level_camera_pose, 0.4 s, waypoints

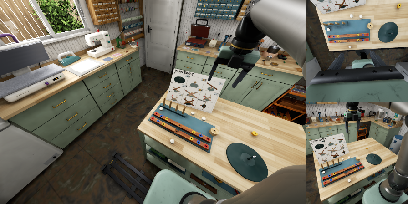R 287 248 354, 0 100 0, 87 0 -50, 82. Base. Camera 727, 0 73 68, 100 0 0
R572562339500600500587500450082 B500500500

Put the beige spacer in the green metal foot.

R586595339500600500586500449080
